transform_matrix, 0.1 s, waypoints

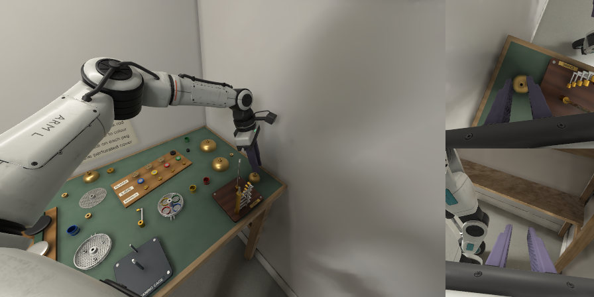R 243 -161 703, 13 88 -46, 99 -14 0, 30. L 583 61 934, 0 -33 -94, -100 1 0, 27. Base. Camera 150 31 1361, 72 28 -64, 36 -93 0
right matrix: 0.064 0.990 0.129 0.243 0.452 -0.144 0.880 -0.161 0.890 0.002 -0.456 0.703; gripper: 0.030
left matrix: -0.006 -1.000 0.001 0.583 -0.944 0.006 -0.330 0.061 0.330 -0.003 -0.944 0.934; gripper: 0.027
base: 0.000 0.000 0.000

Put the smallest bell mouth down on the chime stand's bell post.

left matrix: -0.016 -1.000 0.002 0.582 -0.943 0.014 -0.334 0.061 0.334 -0.008 -0.943 0.920
